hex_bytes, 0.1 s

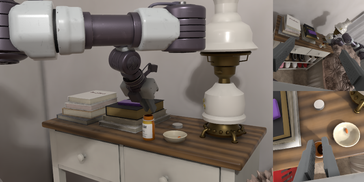R 44 227 923, 35 79 51, 82 0 -57, 16. L -613 -71 861, 88 22 42, 47 -42 -77, 104. Camera 1145, -1 17 99, 100 3 0

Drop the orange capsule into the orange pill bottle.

8398A682584C8897C5BB68007FB7FE800800800000
